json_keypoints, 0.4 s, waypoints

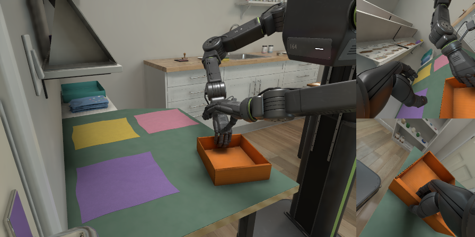R 402 -32 24, -1 -17 -99, 4 98 -17, 5, tips 13 32 104, 17 49 105, 3 49 105, -11 49 101, -23 46 92. L 491 88 167, 29 -45 -84, -43 72 -54, 48, tips 13 -9 105, 18 -70 105, 3 -70 105, -10 -70 102, -23 -72 92. Base. Camera 768 672 435, -24 -90 -37, -97 26 -1
{"right": {"points": [402.9, -11.3, 142.5, 401.2, -44.2, 26.5, 402.3, -19.8, 22.2], "thumb": [13.4, 31.7, 103.6], "index": [17.5, 49.1, 105.0], "middle": [3.3, 49.0, 105.0], "ring": [-10.6, 48.5, 101.0], "little": [-23.0, 46.0, 91.5]}, "left": {"points": [456.2, 142.4, 268.4, 476.2, 113.0, 148.8, 505.8, 63.4, 185.5], "thumb": [12.7, -9.0, 104.5], "index": [17.6, -69.8, 105.3], "middle": [3.4, -70.1, 105.4], "ring": [-10.4, -70.2, 102.2], "little": [-23.0, -72.3, 91.8]}, "base": [0.0, 0.0, 0.000]}

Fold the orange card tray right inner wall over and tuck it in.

{"right": {"points": [418.8, -34.3, 140.8, 419.6, -65.5, 24.5, 419.3, -45.8, 20.9], "thumb": [15.2, 50.2, 95.7], "index": [16.5, 39.0, 101.0], "middle": [3.6, 43.2, 102.3], "ring": [-10.5, 47.2, 100.5], "little": [-23.6, 44.9, 90.8]}, "left": {"points": [449.5, 152.7, 269.7, 479.6, 118.4, 153.5, 519.6, 81.3, 195.1], "thumb": [12.8, -9.6, 104.6], "index": [17.6, -69.3, 105.3], "middle": [3.4, -70.1, 105.3], "ring": [-10.4, -70.4, 102.2], "little": [-23.1, -72.5, 92.0]}, "base": [-0.1, 0.1, 0.000]}
